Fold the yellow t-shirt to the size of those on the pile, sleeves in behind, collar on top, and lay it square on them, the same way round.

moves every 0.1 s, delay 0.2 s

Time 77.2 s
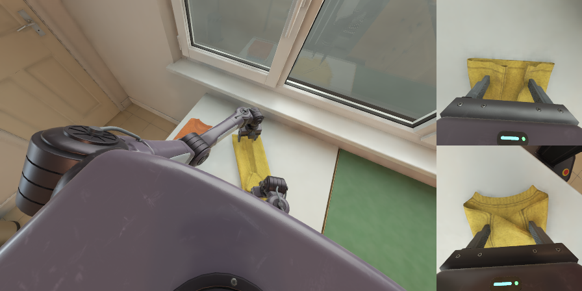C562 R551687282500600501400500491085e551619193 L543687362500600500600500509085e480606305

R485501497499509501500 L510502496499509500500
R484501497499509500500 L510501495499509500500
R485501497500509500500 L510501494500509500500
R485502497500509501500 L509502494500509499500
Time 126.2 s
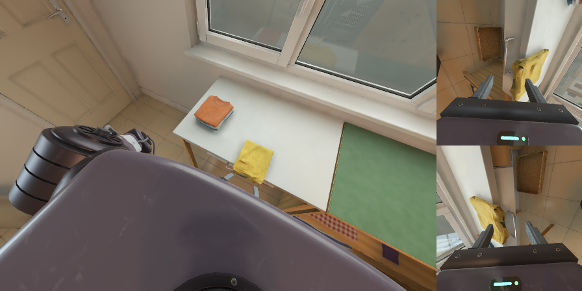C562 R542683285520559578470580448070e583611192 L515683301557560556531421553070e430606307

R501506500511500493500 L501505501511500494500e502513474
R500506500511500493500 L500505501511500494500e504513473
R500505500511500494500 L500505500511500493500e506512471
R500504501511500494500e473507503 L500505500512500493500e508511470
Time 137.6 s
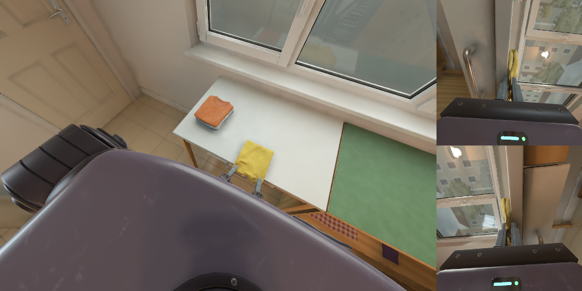C562 R554687304531500595500600500008e552621207 L526687320567500574500400501008e445621271

R500482498e500483500 L499482499e501483498
R500479499e499479501 L499479499e502479499
R500481499e499481501 L499481499e502481499
R500487500e499487501 L500487500e502487499
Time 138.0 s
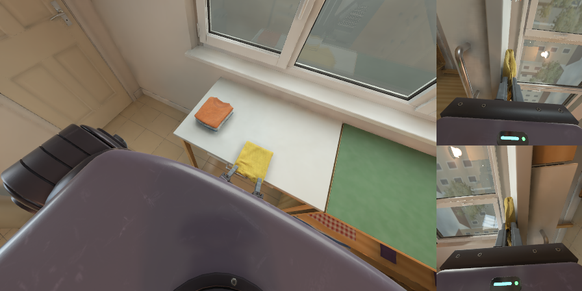C562 R554687304531500595500600500007e552620207 L526687320567500574500400501008e445620270

Le501495500
hold
L500499499501499500500
hold
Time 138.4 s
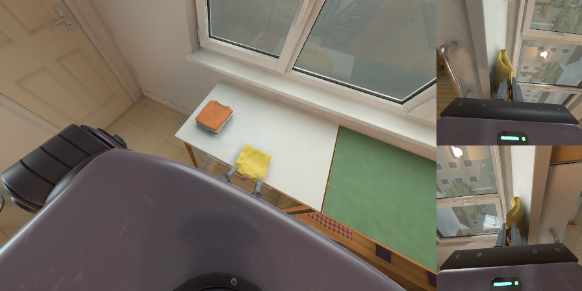C562 R554687304531500595500600500008e551621208 L526687321567501574500400501008e445621270

hold
hold
R500497499499500500500 L500497500499500500500
R500495499498500501500 L500495500498500501500
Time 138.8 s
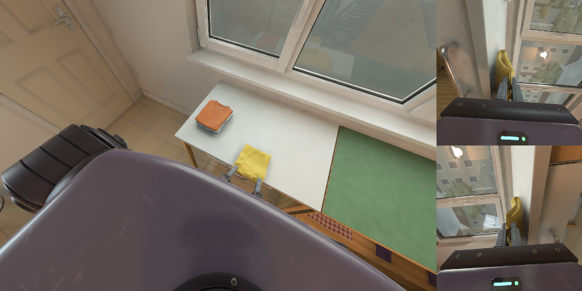C562 R554687304531500595500600500008e551621208 L526687320566500575500400500008e446621269

R500493500497500502500 L499493500496500502500
R500491500495500503500 L499491499495500503500
R500489499494500504500 L500489499494500504500
R500487499493500504500 L500487500493500504500
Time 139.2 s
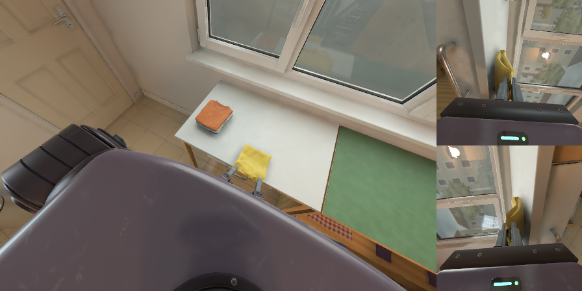C562 R554685304531504595498600497008e556621204 L526685321566504575502400504008e440620272

R500485500492500505500 L500484501492500505500
R500484500491500505500 L500484500491500506500
R500483500490500505500 L500483499491500505500
R500482500490500506500 L500482499490500505500
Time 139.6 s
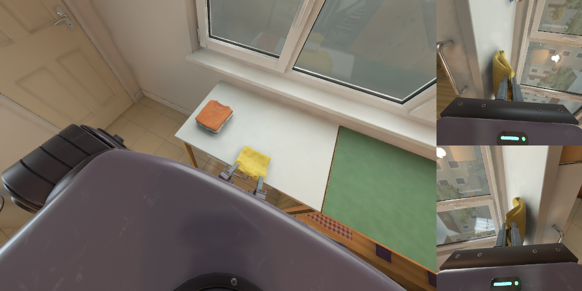C562 R554680304531516594492599485007e567618197 L526680321565517574508401515008e429616279

R500482500491501506500 L500482500490500506500
R500482500491501505500 L500482500491500506500
R500482500491500505500 L500483500491499505500
R500482500491500505500e514494498 L500482500491499505500e491492512
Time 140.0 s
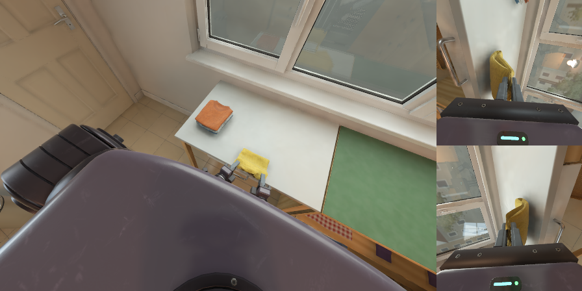C562 R554672304529533590483594471007e576614192 L526672321563534570517406530008e420611285

R500483499490501505500 L501482500491500506500
R500483499490501505500 L500482500491500506500
R499482500491501505500 L500483499491499506500
R500483499491501505500 L499484498491499506500
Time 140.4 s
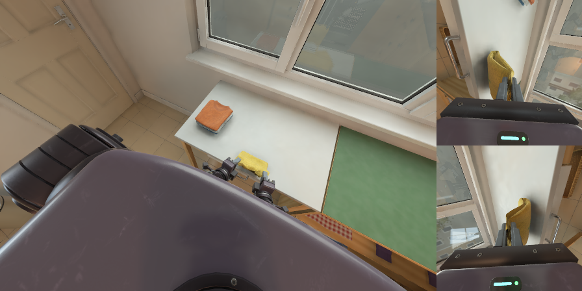C562 R555665304527549583476587457007e581612190 L526665321559549565525413543008e415607290

R499484497491500505500 L499483498491499505500
R499484497491500505500 L499483497492500505500
R498484497492501504500 L498484497492500505500
R498484496492501504500 L498485496492499505500
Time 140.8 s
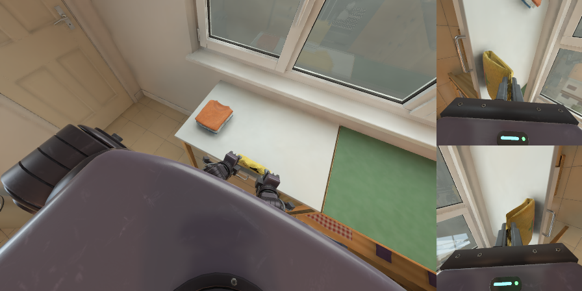C562 R554658304524560576470579447007e584610190 L526658321554561559531421553008e413604292

R497485496492500504500 L498486496492499505500
R498487496492501504500 L498486495492499505500
R498488496492501504500 L498487494493499505500
R497488495492501503500 L498489494493500505500
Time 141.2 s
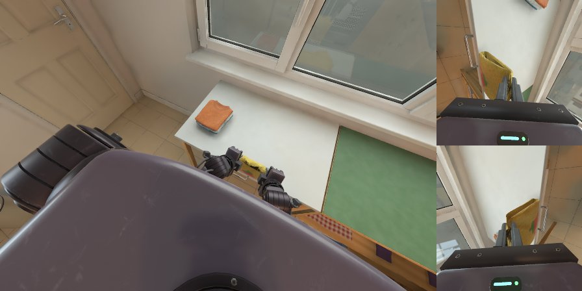C562 R554651303519572566464568436007e584611191 L525651320547573549537433564008e412603295

R497490494492501503500 L498490495494500505500
R497492495493501503500 L497492495495499505500
R498493495495501502500 L497493495496499504500
R498495496496501501500 L497495495496499503500
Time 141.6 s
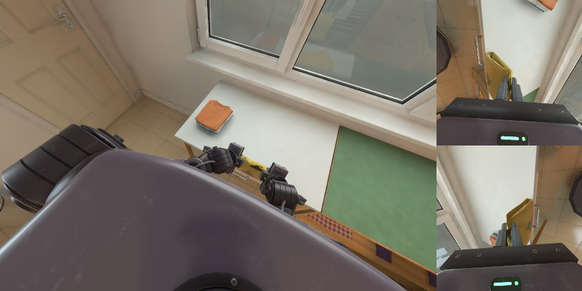C562 R552646301516581556460558429007e584612196 L524646318541581542541443571008e412605290

R498496496496501501500 L498496496497499502500
R499497497497500501500 L499497497498500502500
hold
hold
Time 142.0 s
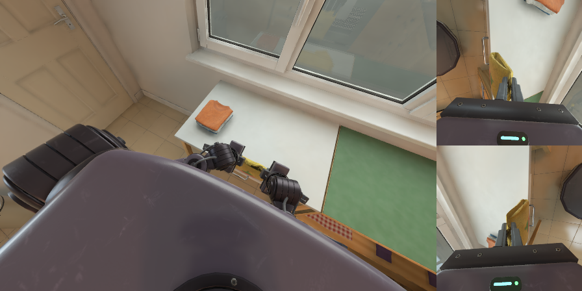C562 R552644300515585551457552426007e589611203 L523644316536585537543449575008e415609282

hold
R499499499
hold
hold
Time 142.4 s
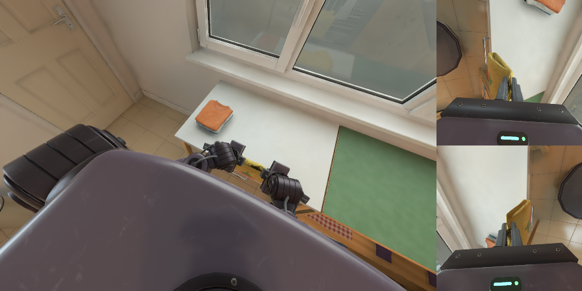C562 R552644299514586550457550425007e588611203 L523643316536586536544450575008e416610280

hold
hold
hold
R499499499 L500499498
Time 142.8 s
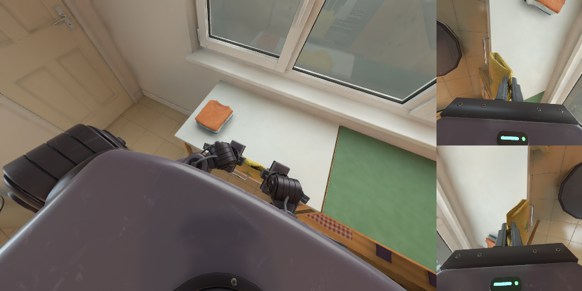C562 R552643299514586550457550425007e589611203 L523643316536586536544450575008e416610280

hold
hold
R499499498
hold
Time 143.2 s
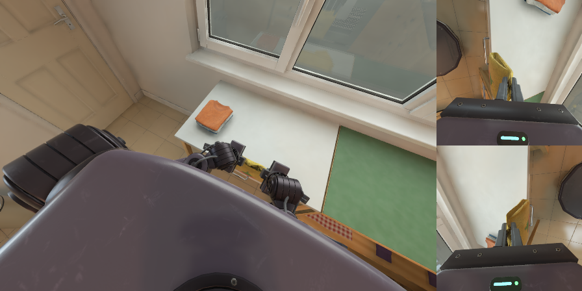C562 R551643299514586550457551425007e589611203 L523643316536586537544450575008e416610281

hold
hold
hold
B501502500
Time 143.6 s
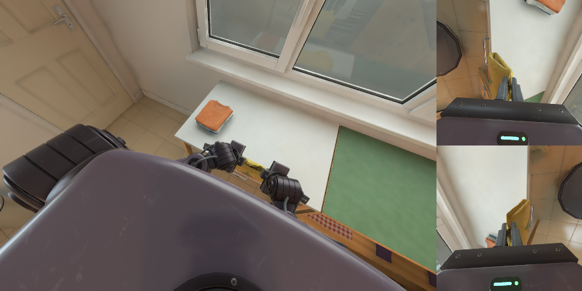C562 R551643299514586550457550425007e589611204 L523643316536586536544450575008e416610281

B503509500
B506518500
B510527500
B513536500
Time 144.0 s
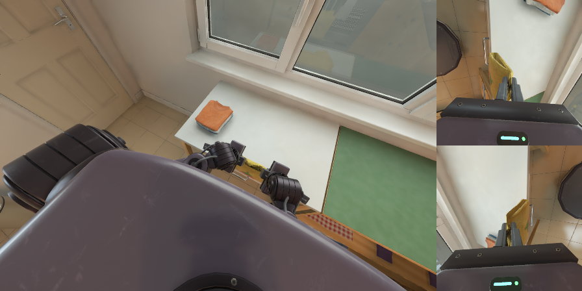C562 R551643299514586550457551425007e588611204 L523643316535586537544450575008e415610282

B516544500
B518550500
B519554500
B520557500
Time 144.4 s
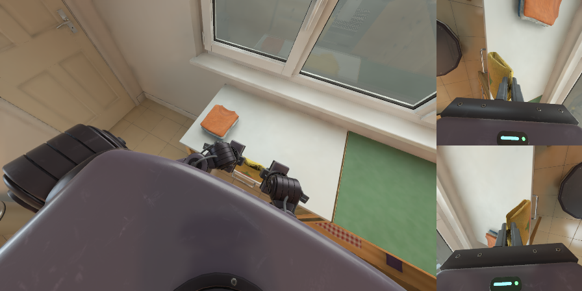C562 R551643300514586550457550425007e588611205 L523643316535586537544450575008e415610281

B522560500
B523562500
B522561500
L499500499 B521558500
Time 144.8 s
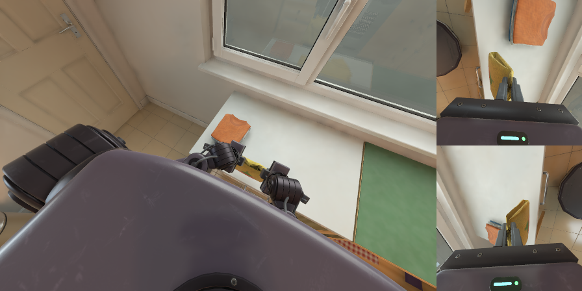C562 R551643299514586550457551425007e589611204 L523643316536586537544450575008e415610281

B519555500
B518550500
B516544500
B513537500
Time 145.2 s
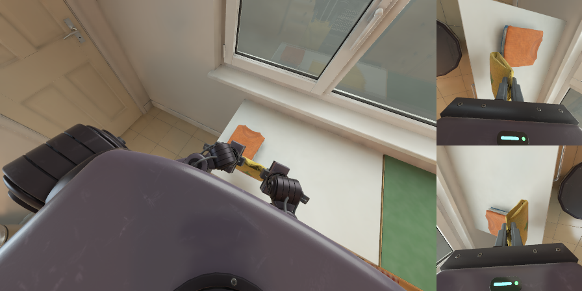C562 R552643299514586549457550425007e590610203 L523644315536586536544450575008e416609280

B510529500
B507520500
B504511500
hold
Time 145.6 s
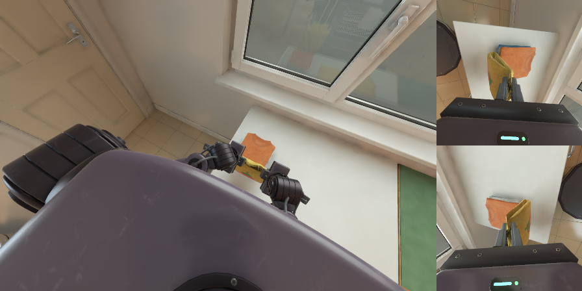C562 R552643298514586549457550425007e590610202 L523643315536586536544450575008e416609280

hold
hold
hold
hold
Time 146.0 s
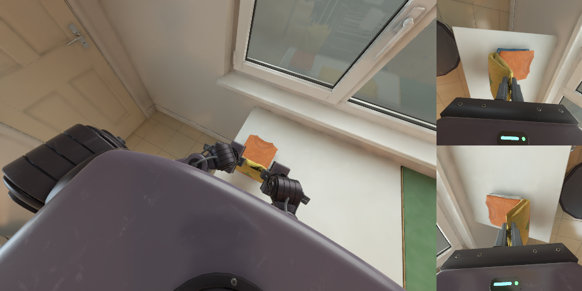C562 R552643299514586550457550425007e590610203 L523643315536586536544450575008e416609281

hold
hold
hold
hold
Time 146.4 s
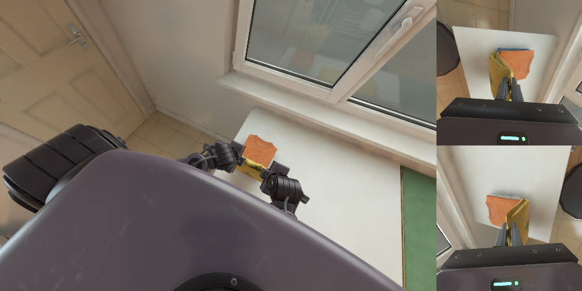C562 R551643299514586550457550425007e589611203 L523643316536586536544450575008e416610281

hold
hold
hold
Re501499496
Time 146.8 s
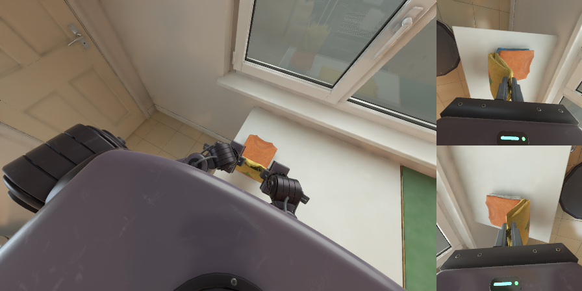C562 R551643299514586550457550425007e589611204 L523643316536586536544450575008e415610281

Re503497492
hold
Re501498491
hold
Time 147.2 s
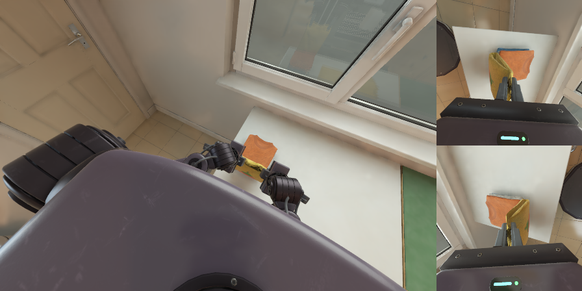C562 R551643299514586550457550425007e591610202 L523643316536586536544450575008e416610281

Re500498491
hold
R499501500 L499501501
R498503502 L499503503
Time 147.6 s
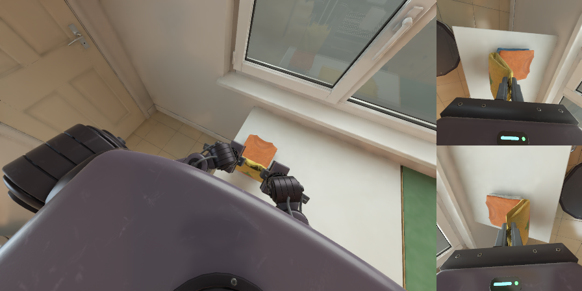C562 R551643299514586550457551425007e592608199 L523643316536586536544450575008e416610281

R498504504500501500500 L498504504
R498504505 L499504505500501500500
R499504506500501500500 L500505506
R501504507499502500500 L501504507
